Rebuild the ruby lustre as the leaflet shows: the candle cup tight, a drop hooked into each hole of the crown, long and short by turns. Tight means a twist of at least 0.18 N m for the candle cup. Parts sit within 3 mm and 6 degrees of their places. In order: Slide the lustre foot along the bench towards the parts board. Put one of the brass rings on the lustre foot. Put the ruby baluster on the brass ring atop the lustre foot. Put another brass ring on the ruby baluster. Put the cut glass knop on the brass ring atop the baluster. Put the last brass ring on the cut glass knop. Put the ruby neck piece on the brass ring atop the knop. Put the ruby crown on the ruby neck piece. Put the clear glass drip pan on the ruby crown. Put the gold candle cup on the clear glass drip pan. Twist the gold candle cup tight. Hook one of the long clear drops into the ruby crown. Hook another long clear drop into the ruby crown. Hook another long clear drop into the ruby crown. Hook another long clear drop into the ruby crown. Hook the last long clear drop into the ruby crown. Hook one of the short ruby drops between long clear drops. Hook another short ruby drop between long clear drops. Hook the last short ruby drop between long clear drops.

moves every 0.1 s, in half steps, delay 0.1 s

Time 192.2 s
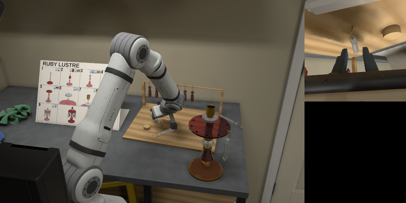C529 R500685550469571563410500456030e480572460

R490522516
R492518512
R495512507
hold
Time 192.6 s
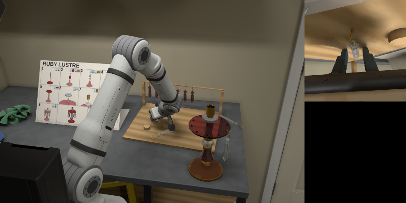C529 R498688553469571563410500456030e480574463

hold
R499500496500500500470
hold
hold
hold
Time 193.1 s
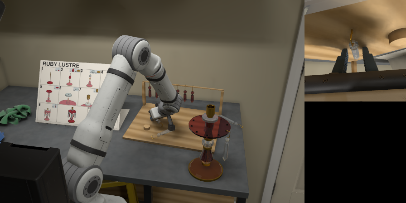C529 R498688553469571563410500456021e480574463

hold
hold
hold
hold
R504486492497500500500
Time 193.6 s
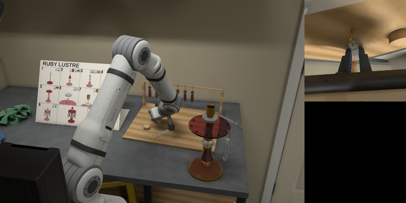C529 R498688553469571563410500456014e480574463

R508474485492500496500
R518468472482500491500
R527474457473500486500
R541472443461498481500
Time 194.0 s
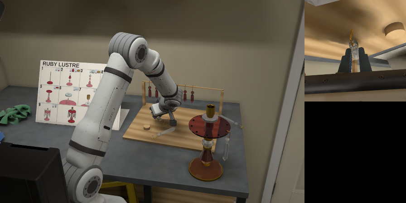C529 R502683548473579555410500456014e477569458

R549466431452498477500
R554462424447500474500
R556462420446500472500
R555462418446500472500
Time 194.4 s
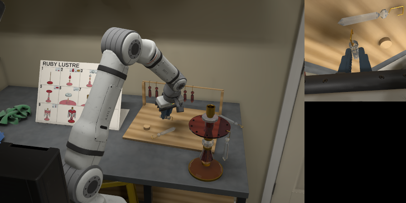C529 R512675533488596523411500455014e473565453

R553462417446500472500
R552462415445500471500
R552462415445498471500
R549464415445498471500
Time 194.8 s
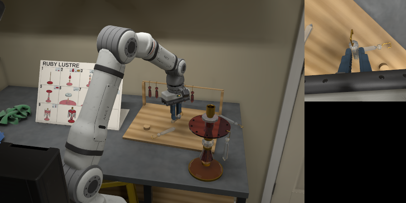C529 R523667517508599486411500454014e471564453

R546464415443498472500
R544464415443498472500
R542466419447498474500
R536472424455498477500
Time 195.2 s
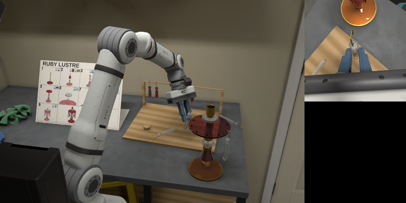C529 R533660500526583451412500453014e471566456

R531478430465498482500
R524486441478498489500
R517494452491498495500
R509498470
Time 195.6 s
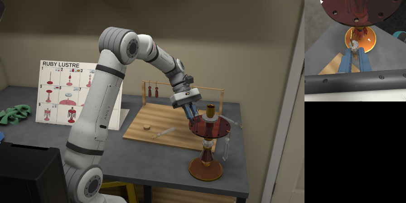C529 R538656490534572439412500452014e472566455

R501500486499500498500
hold
hold
hold
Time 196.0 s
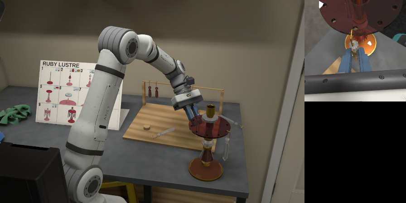C529 R539656487535571438413501452014e472565454

R499502493
R501504489500502503500
R503502487
R503502487
R500502487501500502500
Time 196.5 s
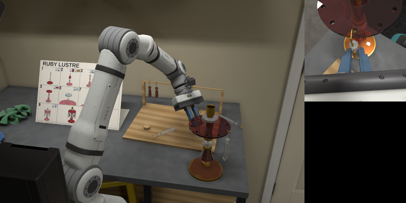C529 R539657486533571438412499452014e472565453

R500502487
R501506492
R500510497
R499512498
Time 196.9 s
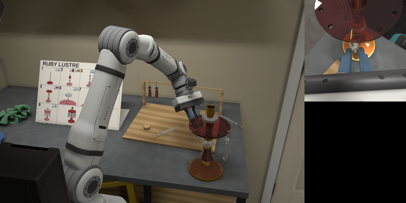C529 R539657484533572438412499452014e473564453

R500512497
R500512497
R500512497
R499510498
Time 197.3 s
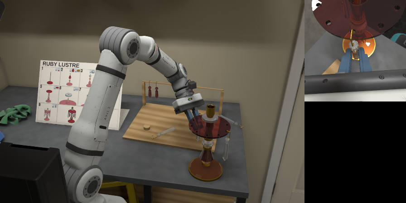C529 R539660484533572438412499452014e473565453

R497510497
hold
R499502498
hold
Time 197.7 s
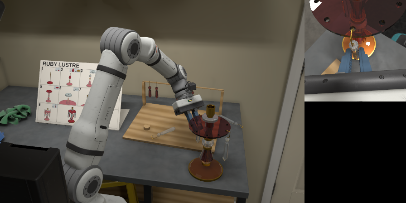C529 R539661484533571438412499452014e473565454

R500502497
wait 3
R501502494
R499502493
hold
hold
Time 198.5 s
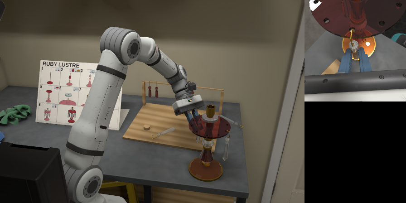C529 R539661484533571438412499452014e473565453

hold
R500502497500500500515
R500502497500500500509
hold
hold
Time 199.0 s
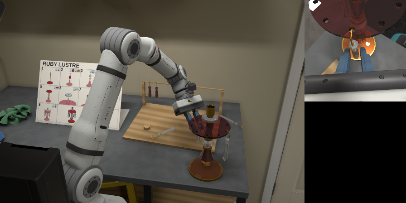C529 R539661484533571438412499452024e473565454

R495492504
R487476519
R477462532504504502500
R468458537508510504500
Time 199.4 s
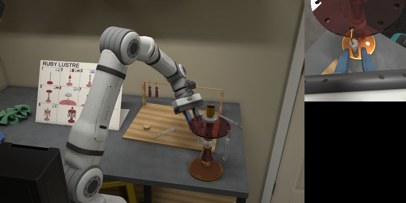C529 R537657486532572438412499453023e472565454

R458462537516520507500
R445466537523532509500
R437466539532542510477
R432464543536548509500
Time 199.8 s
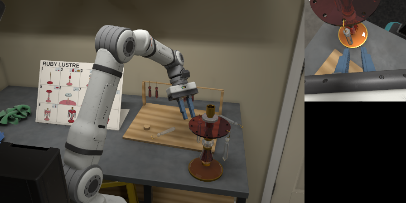C529 R528650495519580444405500468023e469563452

R430462547539550507500
R430462550539550504500
R431460552540552501500
R433460550540552498500
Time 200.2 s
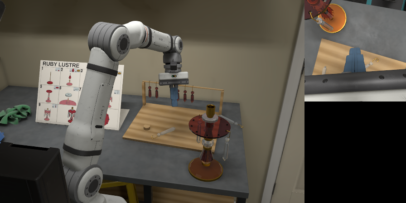C529 R514642505499593464400500503000e464558445

R433458550540552492500
R436458551541550490500
R438456551538550487500
R441456551536550483500
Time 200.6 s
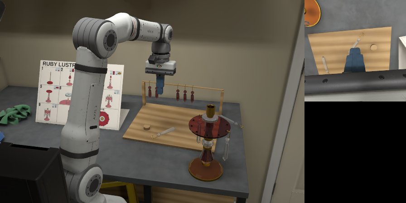C529 R500633516497600493408500538000e455553435

R442460546535550479500
R444468539535550476500
R452486524535550471500
R462514501535546463500
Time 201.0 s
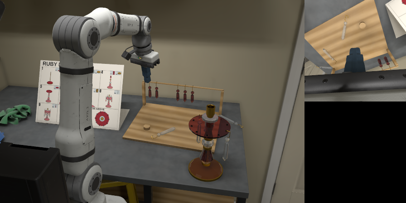C529 R489625526515598515427501569000e446550425

R475544476534538459500
R490568456531530462500
R504590455526522466500
R521608462521516469500
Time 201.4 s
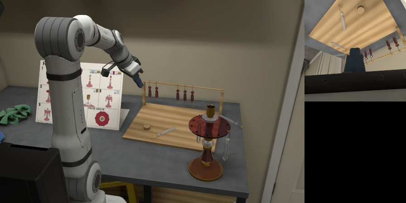C529 R485636521546584528447501585000e442549415

R535620476515508474500
R548626492510500484500
R554626502505494491500
R558620507503492495500
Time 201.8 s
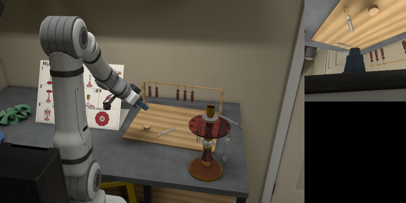C529 R492660517560573534450500587000e445551431

R549600506503492497500
R537572503503494497500
R523540502
R510516500
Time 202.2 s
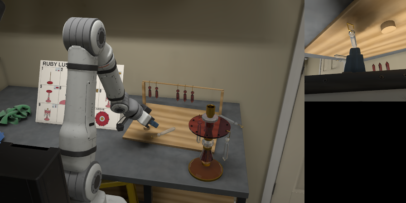C529 R501679519559571538446500584000e452557446

hold
hold
hold
hold
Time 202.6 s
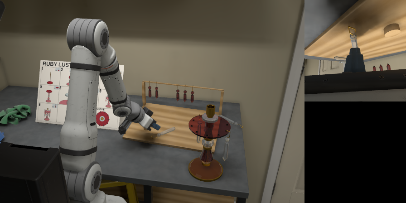C529 R502679519559571538446500584000e452557447

hold
R502500499
hold
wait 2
R517506502
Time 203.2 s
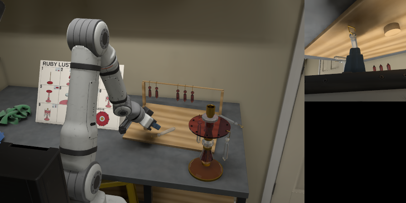C529 R502679519559571538446500584000e452557447

R535512508
R546518511
R543522511
R531524506502498499500
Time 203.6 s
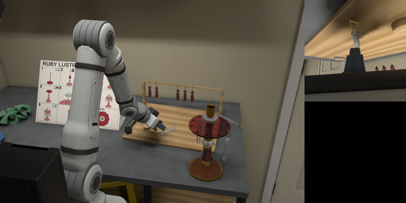C529 R510682522559571538446500584000e457559451

R515526503
R501516507
R492506515
R487506519
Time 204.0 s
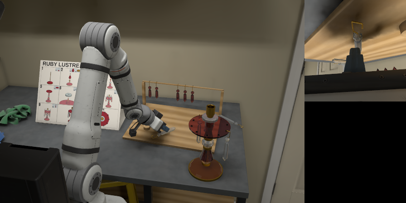C529 R511685524559570539445500584000e459561455

R487506519
R487508519
R487508519
R487508519
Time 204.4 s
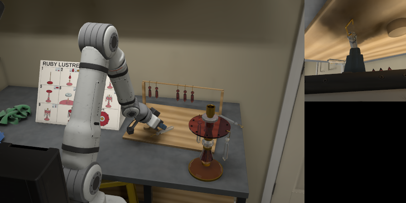C529 R508685528560570539445500584000e457562457

R487504516
R491496508
R493488498
R486484483500500500500
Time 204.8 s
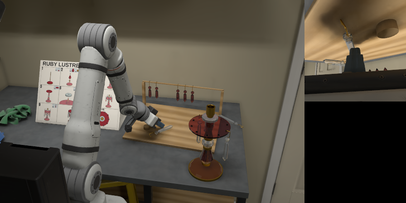C529 R506684530559571539445500584000e456562457

R479486471500500500530
R473490468
R477492469
R486498480
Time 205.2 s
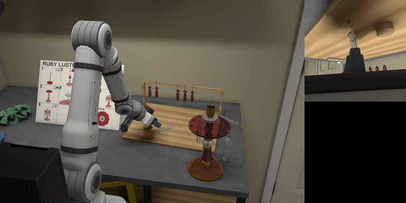C529 R502681525559571539445500584007e453559452

hold
hold
hold
hold
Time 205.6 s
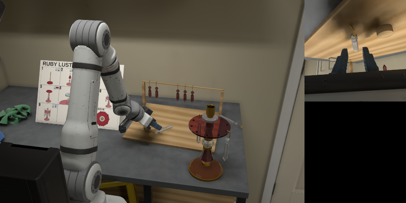C529 R501681524559571539445500584030e453559451

hold
hold
hold
R499502496
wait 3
R508512504
R519522510
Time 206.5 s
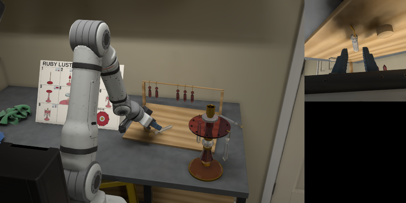C529 R501682524559571539445500584030e453559452

R524530514
R525528511
R520524509
R516520507
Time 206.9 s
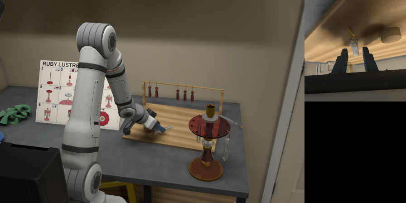C529 R506687527559571538445500584030e457563458

hold
R503504497
hold
R500502497500500500470
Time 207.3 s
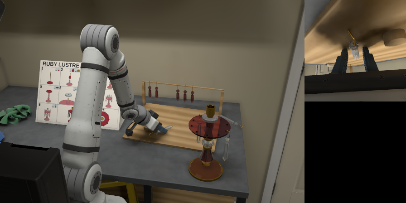C529 R507688528559571539445500584030e458564459

hold
hold
hold
hold
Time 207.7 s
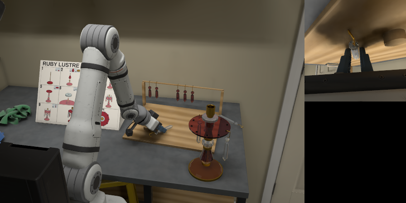C529 R507689528559571538445500584014e458564459

hold
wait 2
R499478498
R498448501
R497412505500500503500
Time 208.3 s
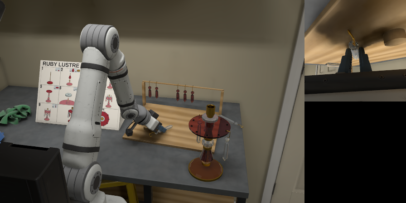C529 R507686529559571538445500584014e456561456

R495388509498500504500
R496370514497502505500
R493364514497502505500
R494364515497500505500
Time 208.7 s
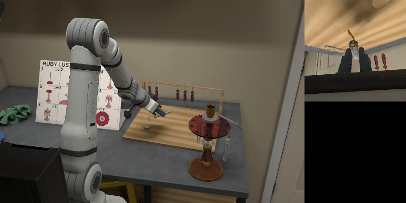C529 R507662531558573537446500584014e450553438

R493364514497500505500
R492364512494496508500
R492368506490492510500
R492380496487480516500
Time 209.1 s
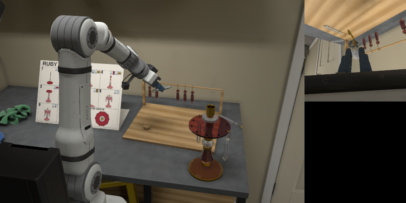C529 R505633535553577535445500583014e447550427

R492398484482470522500
R490428469475456526500
R490460459470448527500
R490494451465442527500
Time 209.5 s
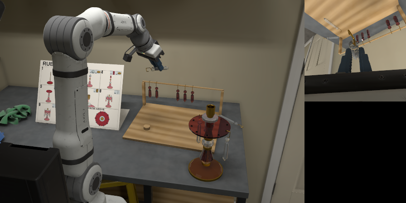C529 R503614531532589533426501568014e447549422

R494516443462442523500
R497528440460442520500
R499532436459442516500
R500534435458442512500
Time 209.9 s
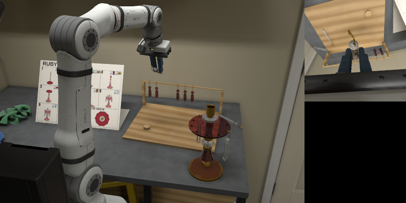C529 R502616520506598517405501532014e451550426

R503534435455442506500
R506532435456442500500
R506530435455444496500
R508528434457444492500
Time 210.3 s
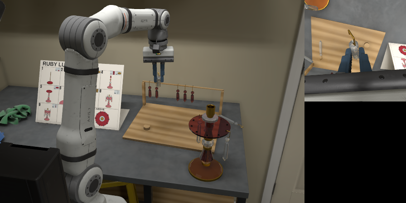C529 R503622507502599488400500491014e454552430

R512526436459442488500
R515530436460442483500
R517534436463444481500
R520542434468448480500
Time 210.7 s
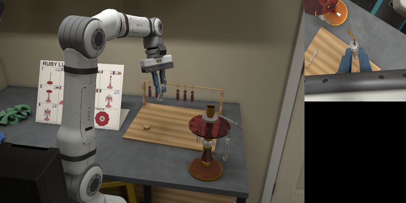C529 R505627495520591465413501451014e451551429

R525554433472450479500
R529566432479452481500
R531574430485456482500
R532578432489460483500
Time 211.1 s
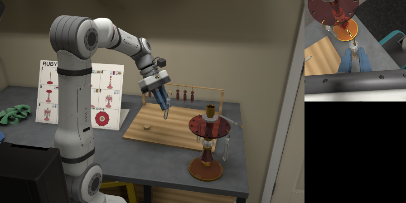C529 R511639481546580461435500424014e448550423

R532578435490464485500
R533566446493470488500
R534552459496478493500
R538532474499488496500
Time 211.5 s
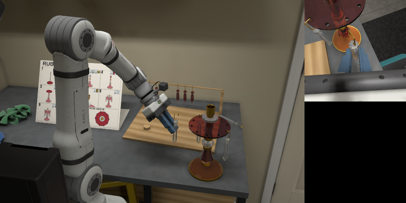C529 R518653470562572469456500410014e448549421

R540516485500494497500
R527504495
R510500497
hold
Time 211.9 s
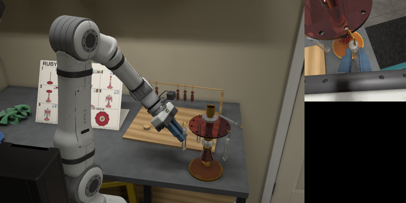C529 R524657468564571471459500409014e450550423

hold
hold
R505502496
R509502495
R512502495499502498500
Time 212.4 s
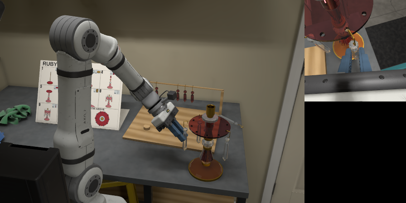C529 R525657467564571471459500409014e450550423

R512502495
R512504495
R510504497
R505506496500500500500
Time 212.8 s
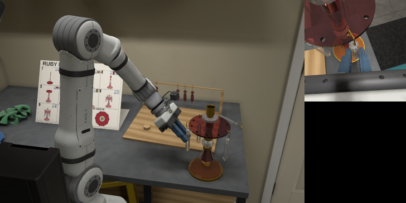C529 R527657467565570470458500409014e451550424

R502508496
R500510497
R500512497
R499512498
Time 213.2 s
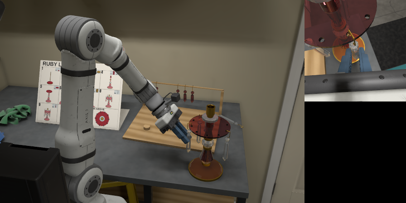C529 R528659467565570470458500409014e452551426

R500512497
R500512497
R500510497
R500506497
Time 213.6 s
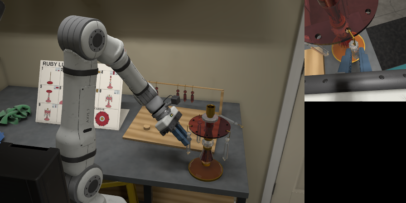C529 R528661467565570470458500409014e453551427

R499502498
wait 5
R500502497500500500514
R500502497498500501509
hold
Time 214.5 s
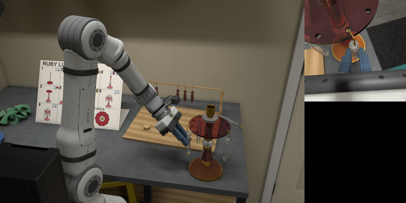C529 R528661467565570470458500409018e453551427

hold
R496496498
R483482504
R472468513503504500500
